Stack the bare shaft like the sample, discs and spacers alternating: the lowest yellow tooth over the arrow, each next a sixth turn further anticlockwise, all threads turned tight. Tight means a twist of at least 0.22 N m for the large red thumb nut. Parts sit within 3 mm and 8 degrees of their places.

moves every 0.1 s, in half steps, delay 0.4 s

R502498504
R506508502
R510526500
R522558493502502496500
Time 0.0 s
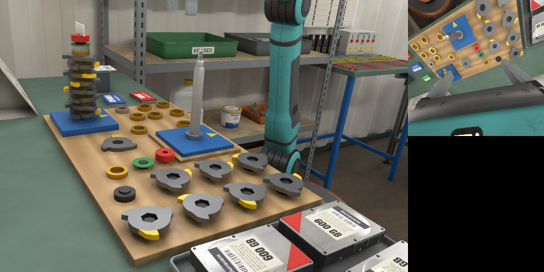C522 R490516442500600500535500406110

R531592487504504490497
R541618480505506484500
R547632474507508478493
R551636470509508472500
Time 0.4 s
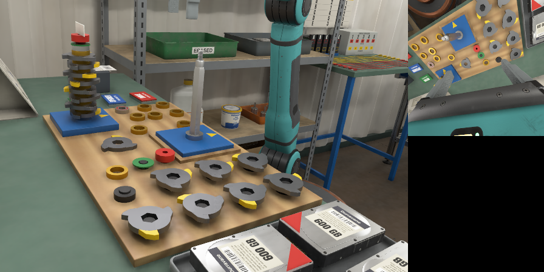C522 R490519442500600500535500406110

R551638468511510467495
R552638466510510465500
R552636466510510463497
R552634466508510466500
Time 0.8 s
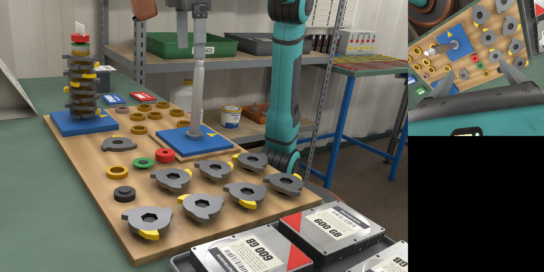C522 R497538438510599503532500405102

R550634464509510468500
R547622468507508474500
R539602474505506482500
R527574483501504488500
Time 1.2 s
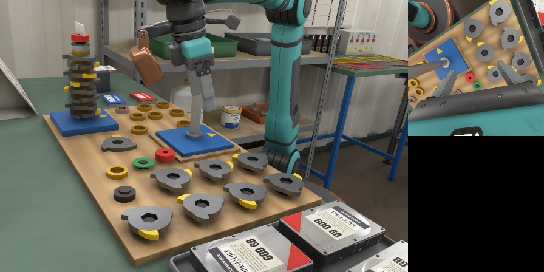C522 R505560432529595508527500404094

R518546491
R510526496
R504512500
R502504502
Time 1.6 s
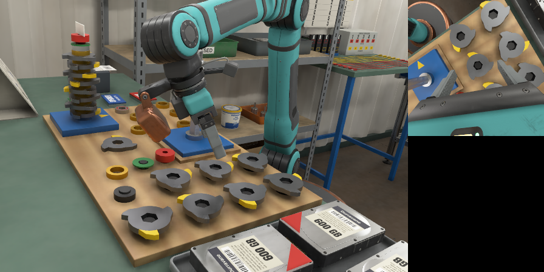C522 R512580427543590511523501403094

R500500502
hold
hold
hold
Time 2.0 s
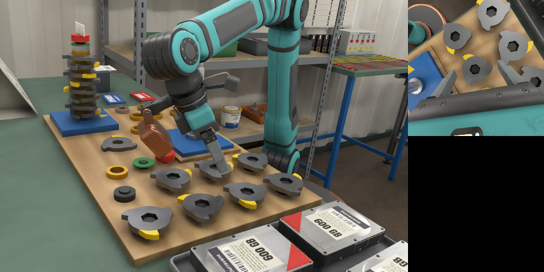C522 R514585426544589510522500403094

hold
R502496504
R502494504
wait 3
R502498504
R500510502500502500500
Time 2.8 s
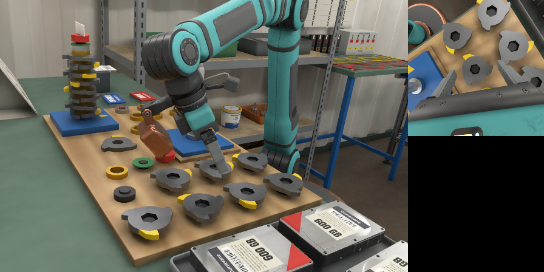C522 R514585426544589510522500402094

R500522502
R500530500
R500530502
R502524502
R502516504
R500508502
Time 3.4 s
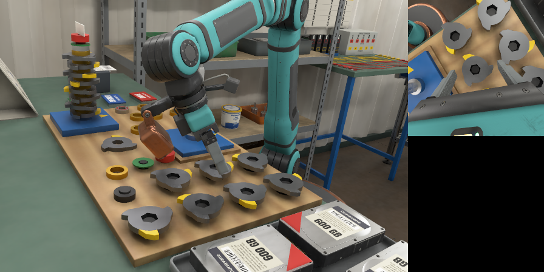C522 R514587426544589510522500402094

R500502502500500500473
hold
hold
hold
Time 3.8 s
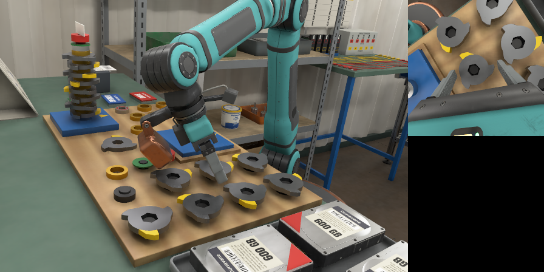C522 R514592426545589510521500402094

R502494502
R502478502
R500456502
R496428504500502502500
R490404508500506500500
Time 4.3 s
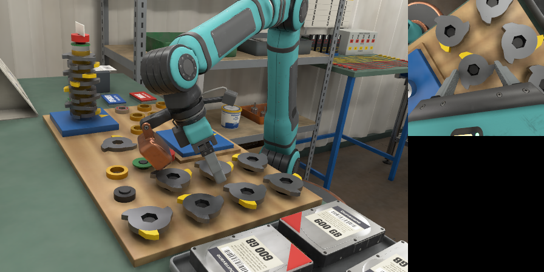C522 R513592426545589510521500402081

R485380517500510500500
R479364527500516500500
R476354539500522500500
R474352551500528500500
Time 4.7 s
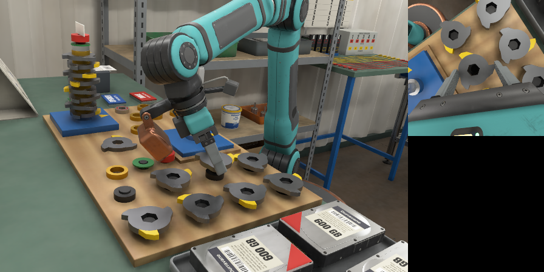C522 R513586426544589510521500402081

R475356561500530500500
R475360569500532500500
R478366581500532500500
R478376593500530500500
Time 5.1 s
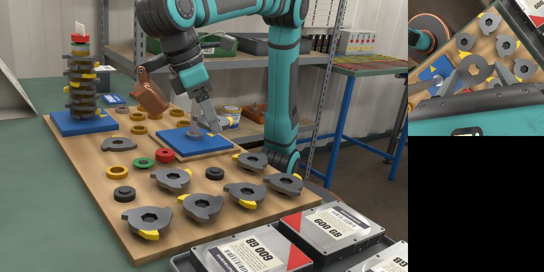C522 R510564430545589505511500401081

R481400609500528500500
R482430621500526500500
R481466615500520498500
R482492597500514498500
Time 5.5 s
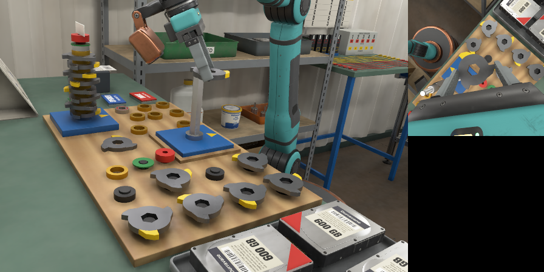C522 R505542441545589497493500400081

R485506567500508500500
R490508543
R495504524
R499500514500502500500
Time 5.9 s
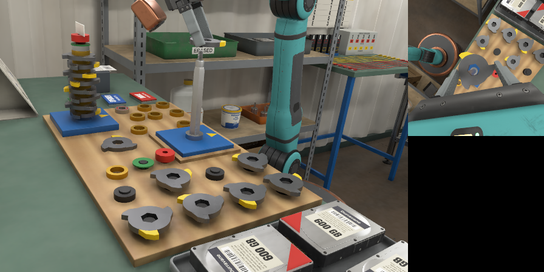C522 R502532459544589490479500402081

hold
hold
hold
R502512504500486500500
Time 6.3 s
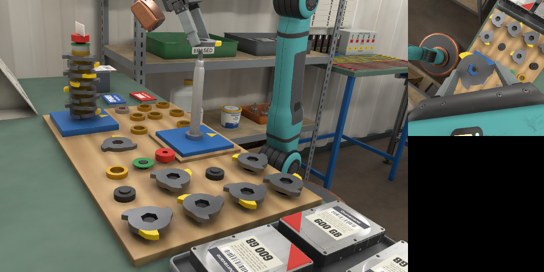C522 R501533466544589489477500403081

R502530504500472500500
R502550502500458500500
R502562500500452500500
R502560502500462500500
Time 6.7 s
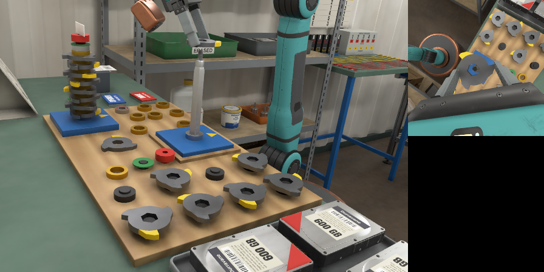C522 R501534466544589489476500403081

R502556504
R502556504
R502562504
R502576504502500500500
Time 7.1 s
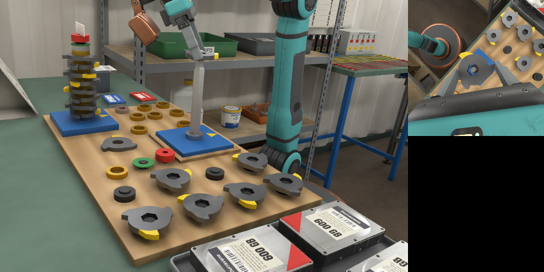C522 R501542466545589499498500400081

R502588504504500500500
R500596504508500500500
R500598504512500501500
R500600504
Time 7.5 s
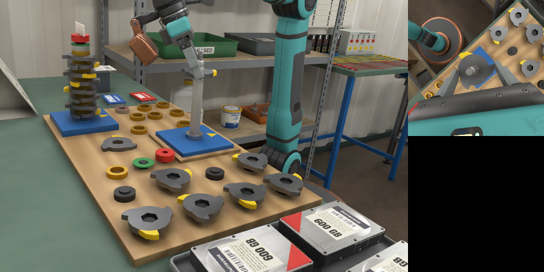C522 R501553466545589502504500400081

R502600504
R502590504
R502576504
R502554504
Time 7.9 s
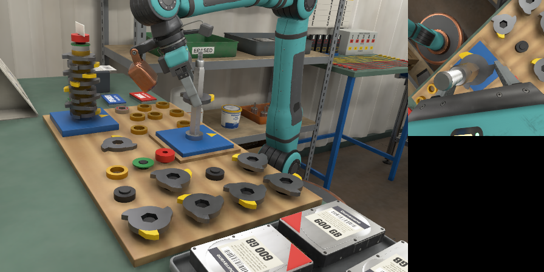C522 R501569466545589505504504400081

R500536504
hold
hold
R502498504
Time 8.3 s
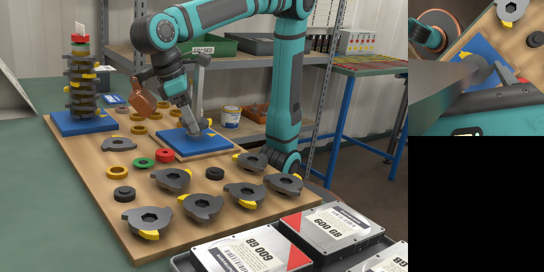C522 R501584466545589507504505400081

hold
hold
R502496504502500500513
R502490504
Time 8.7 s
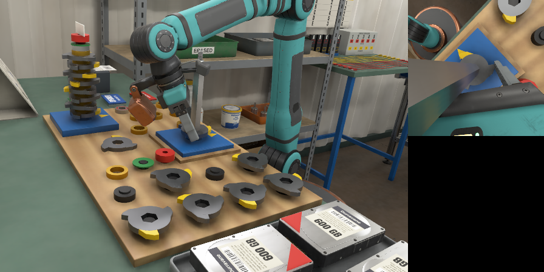C522 R501587466545589507504505400081

R502472502
R500452502
R496436502
R488432505
R461436514
